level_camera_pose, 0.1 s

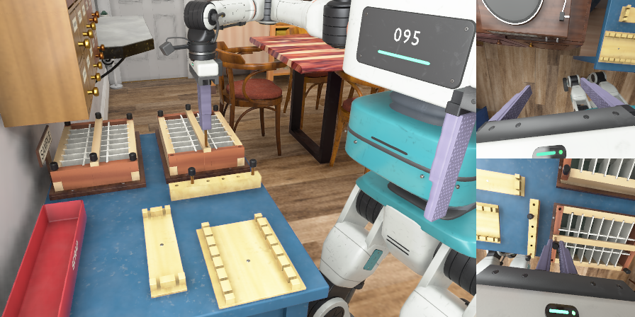R -83 371 896, 0 100 0, -27 0 96, 17. L 246 234 270, 0 100 0, -49 0 87, 128. Base. Camera 1263, 0 47 88, 100 0 0
R479593474500600500473500596017 L562558317500600500451500587128 B500500500

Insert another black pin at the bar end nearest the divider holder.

R479596474500600500473500596008
